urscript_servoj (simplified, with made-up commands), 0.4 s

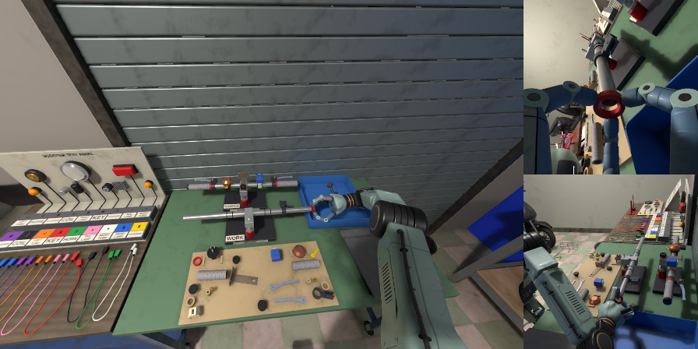R joints 24 73 49 65 106 43, 560 -34 114, -9 98 -19, 2 -19 -98, 30, tips 0 -25 132, 19 11 132, -19 12 132. Torso joints 279. Base. Camera 58 207 740, 77 -2 -64, -3 -100 0
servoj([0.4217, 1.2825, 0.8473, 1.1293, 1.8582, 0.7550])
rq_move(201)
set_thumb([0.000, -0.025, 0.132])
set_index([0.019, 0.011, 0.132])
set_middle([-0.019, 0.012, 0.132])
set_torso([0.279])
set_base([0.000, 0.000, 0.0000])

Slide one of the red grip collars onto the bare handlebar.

servoj([0.4064, 1.2598, 0.8783, 1.0998, 1.8284, 0.7380])
rq_move(228)
set_thumb([0.000, -0.020, 0.130])
set_index([0.012, 0.008, 0.129])
set_middle([-0.012, 0.008, 0.128])
set_base([0.000, 0.000, 0.0001])
